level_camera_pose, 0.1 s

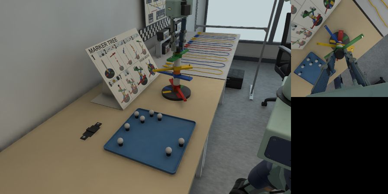R 127 251 841, 0 100 0, 85 0 53, 31. Base. Camera 491, -3 51 86, 100 5 0
R532563460500600500585500553031 B500500500

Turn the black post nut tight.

R532563460500600500600500510020
